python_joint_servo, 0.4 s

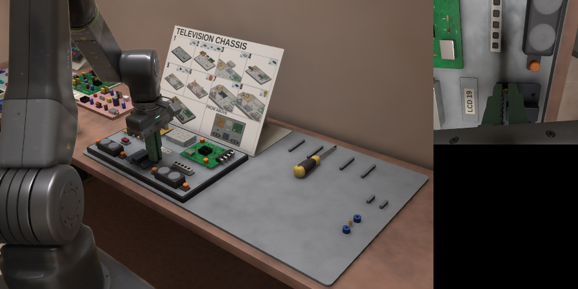R joints -36 42 100 0 39 118, 450 207 749, 0 0 -100, -99 -14 0, 6. Torso joints 350. Base. Camera -167 -620 1355, 61 61 -50, 68 -73 -7
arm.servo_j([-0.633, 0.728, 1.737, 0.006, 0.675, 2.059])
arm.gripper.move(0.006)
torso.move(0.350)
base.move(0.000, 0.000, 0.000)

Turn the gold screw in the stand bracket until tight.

arm.servo_j([-0.633, 0.731, 1.738, 0.005, 0.671, 2.452])
arm.gripper.move(0.021)
